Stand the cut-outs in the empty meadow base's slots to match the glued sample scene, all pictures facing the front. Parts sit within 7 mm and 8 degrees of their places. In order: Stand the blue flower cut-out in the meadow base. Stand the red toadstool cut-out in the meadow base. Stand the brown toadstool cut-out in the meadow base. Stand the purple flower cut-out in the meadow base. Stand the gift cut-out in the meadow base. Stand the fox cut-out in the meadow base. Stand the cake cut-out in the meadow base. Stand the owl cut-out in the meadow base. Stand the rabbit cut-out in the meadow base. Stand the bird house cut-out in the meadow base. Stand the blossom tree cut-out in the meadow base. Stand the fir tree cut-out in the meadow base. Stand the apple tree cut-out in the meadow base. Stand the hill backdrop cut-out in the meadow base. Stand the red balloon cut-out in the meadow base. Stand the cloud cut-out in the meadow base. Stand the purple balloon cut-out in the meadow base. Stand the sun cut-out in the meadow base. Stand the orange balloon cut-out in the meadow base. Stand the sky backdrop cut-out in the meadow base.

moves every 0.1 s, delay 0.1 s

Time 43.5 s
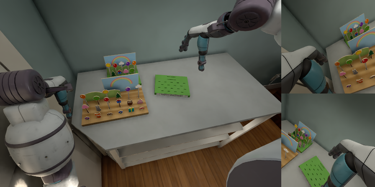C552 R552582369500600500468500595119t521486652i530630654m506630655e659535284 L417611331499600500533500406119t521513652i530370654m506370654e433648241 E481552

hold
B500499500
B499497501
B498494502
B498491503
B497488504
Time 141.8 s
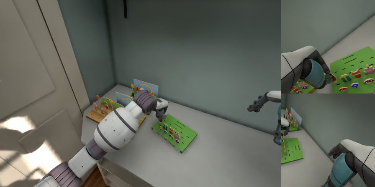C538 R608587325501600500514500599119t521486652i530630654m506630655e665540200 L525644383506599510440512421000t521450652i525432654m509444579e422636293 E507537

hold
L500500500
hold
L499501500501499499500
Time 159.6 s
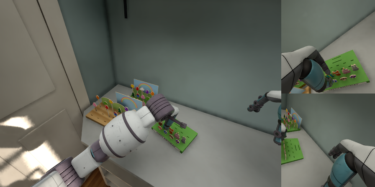C538 R608587325500600500514500599119t521486652i530630654m506630655e665540201 L530635362498600502447500415003t521458653i524425655m508445593e424633297 E507537

L449487524491496505500
L449487523493495504500
L449486522496496503500e472485507
L448486521499496501500e467487501
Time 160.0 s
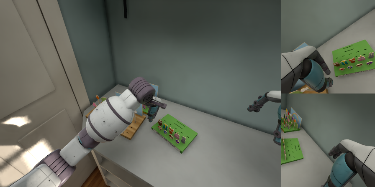C538 R608587325500600500514500599119t521486652i530630654m506630655e665540200 L508629372492599490453488413003t521458653i524425655m508445593e415627302 E507537

L447487521502496499500e463490494
L447487520505496497500
L448487519508496496500
L448488519510496495500
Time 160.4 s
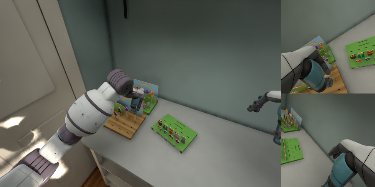C538 R608587325500600500514500599119t521486652i530630654m506630655e665540200 L486624381495600494457493410003t521458653i524425655m508445593e400623300 E507537

L447489519510496495500
L447494519509496496500
L449503519508496496500
L456515517506496497500
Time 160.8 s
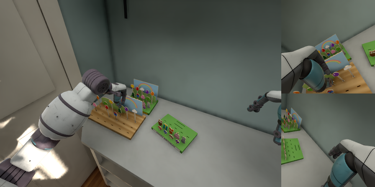C538 R608587325500600500514500599119t521486652i530630654m506630655e665540201 L465620389502600508462508408003t521458653i524425655m508445593e384621291 E507537

L468526513504497499500
L481530508502497500500
L492528504
L497519501500499500500
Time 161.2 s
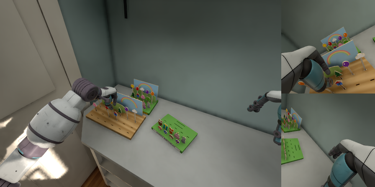C538 R608587325500600500514500599119t521486652i530630654m506630655e665540201 L453630394504599512467513407003t521458653i524425655m508445593e376623281 E507537

L500510500
L500502500
hold
hold
L503505499
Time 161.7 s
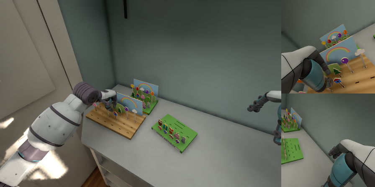C538 R608587325501600500514500599119t521486652i530630654m506630655e665540201 L452634395504599512467513406003t521458653i524425655m508445593e376624279 E507537

L505511499499500501500
L505518498
L504521499499500500500
L503520499499501500500
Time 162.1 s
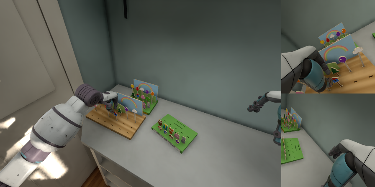C538 R608587325501600500514500599119t521486652i530630654m506630655e665540201 L454638394503599511467512406003t521458653i524425655m508445593e377626279 E507537

L501514500
L499507500
hold
hold
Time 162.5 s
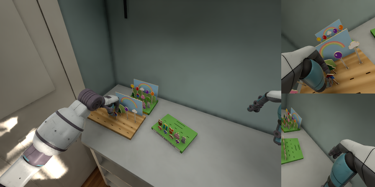C538 R608587325501600500514500599119t521486652i530630654m506630655e665540201 L454644394503599510466511406003t521458653i524425655m508445593e378627277 E507537

hold
Li500502500
Lt501496500i501505500
hold
Li501505500
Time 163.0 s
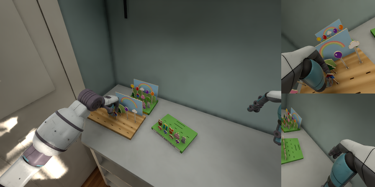C538 R608587325501600500514500599119t521486652i530630654m506630655e665540201 L454644394503599510466511406000t521456653i524428655m508445593e378627277 E507537

Lt500497500i500505500
Lt500497500i500505500
hold
Lt500500499
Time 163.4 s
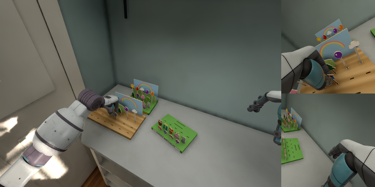C538 R608587325501600500514500599119t521486652i530630654m506630655e665540201 L454644394503599510466511406000t522453653i525432656m508445593e378627277 E507537

Lt500495498i501507497m500500498
Lt501490497i502511496m500501496
Lt501488497i502511496
Lm500500496
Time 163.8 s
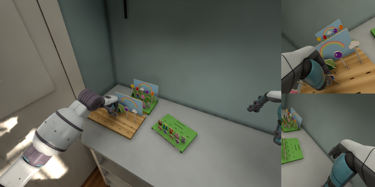C538 R608587325501600500514500599119t521486652i530630654m506630655e665540201 L454644394503599510466511406000t522453653i525435655m508446590e378627277 E507537

Li502512496m500500496
Lm500500496
L501499500m500500496
L501492500
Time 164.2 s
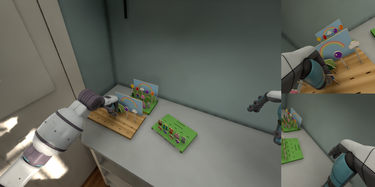C538 R608587325501600500514500599119t521486652i530630654m506630655e665540201 L454644394503599510466511406000t521452653i525435655m508446586e378627277 E507537

L500483500m500500496
L500472500
L502465499500501500500i502511496m501500496
L506456498502502501500
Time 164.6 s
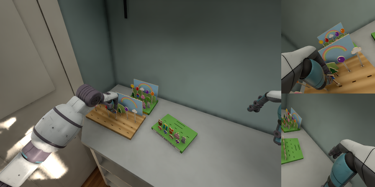C538 R608587325501600500514500599119t521486652i530630654m506630655e665540201 L454636394503599511466511407000t521452653i525435655m508446581e378626279 E507537

L511450497503503502500m500499498
L520450496505504502500
L530453494506504502500
L540463491506504502500
